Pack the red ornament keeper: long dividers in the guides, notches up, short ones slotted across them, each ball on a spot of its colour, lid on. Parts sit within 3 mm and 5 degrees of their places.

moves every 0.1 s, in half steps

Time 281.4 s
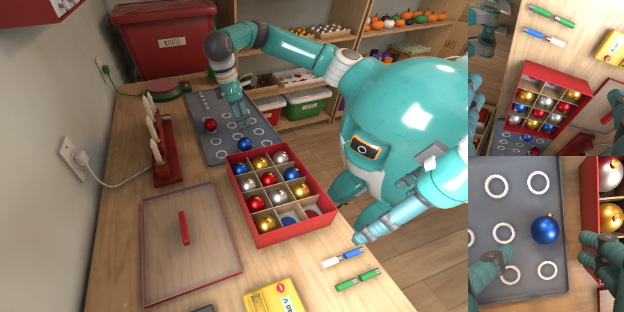C543 R504603399521598499526493404067t500457645i512542647m488542646e520557468 L560581300485597521419500441126t500575645i512426647m488426647e640529265

R514500498504504535500e514482518
R511508498501502528500e511490516
R511516498501500516500
R510516500501500506500
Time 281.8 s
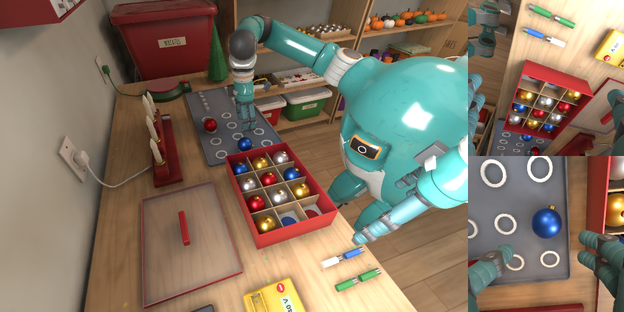C543 R506604399501600500526499403067t500457645i512542647m488542646e522554472 L560581300485597521419500441126t500575645i512426647m488426647e640529265

hold
R500502500
hold
hold
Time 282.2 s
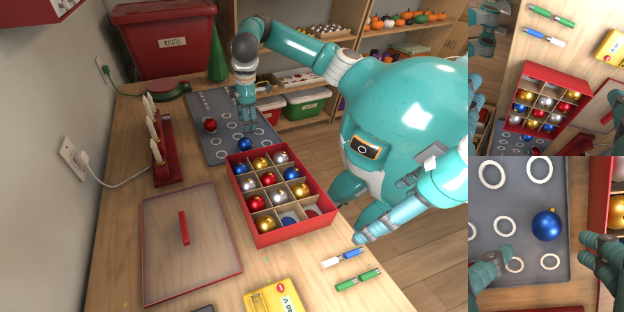C543 R507606399500600500526500403067t500457645i512542647m488542646e522554472 L560581300485597521419500441126t500575645i512426647m488426647e640529265

R500502500500506500500
R500502500500514500500
R500504500500522500500
R500506500500528500500
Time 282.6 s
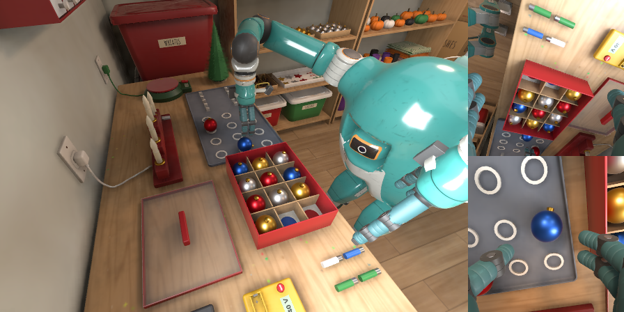C543 R507606399500600500514500401067t500457645i512542647m488542646e522554472 L560581300485597521419500441126t500575645i512426647m488426647e640529265

R500506500500532500500
R499508502500532500500
R499518502500526500500
R500528500498520499500
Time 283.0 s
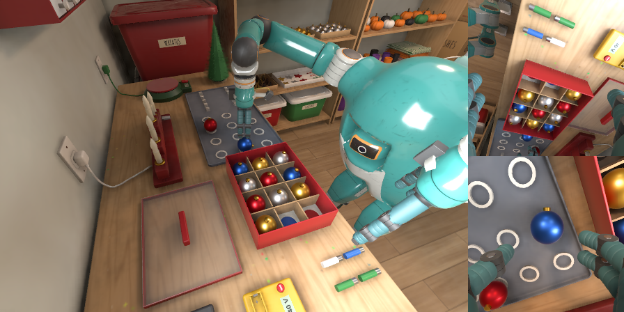C543 R507609399500600500493500400067t500457645i512542647m488542646e522555472 L560581300485597521419500441126t500575645i512426647m488426647e640529265

R500534500
R500532500500504500500
R500520500
hold
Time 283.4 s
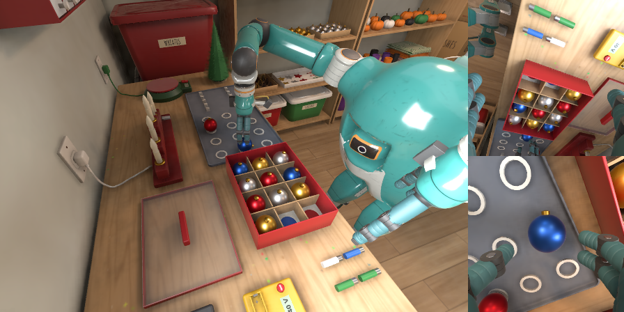C543 R507615399501600500489500401067t500457645i512542647m488542646e522558472 L560581300485597521419500441126t500575645i512426647m488426647e640529265

hold
hold
R502520501499498502500e502500504
R502538501
R502540501
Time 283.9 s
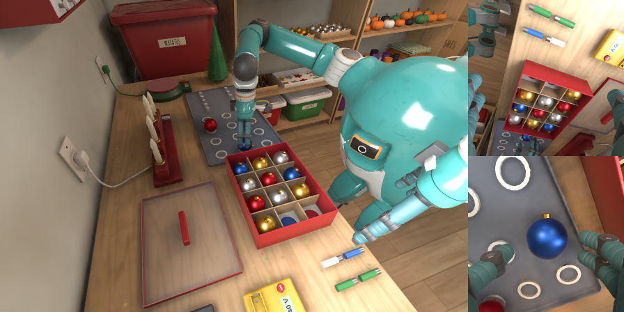C543 R507620399500600500490500401067t500457645i512542647m488542646e522558473 L560581300485597521419500441126t500575645i512426647m488426647e640529265

R500534500
R500528500
R500526500
R500516500
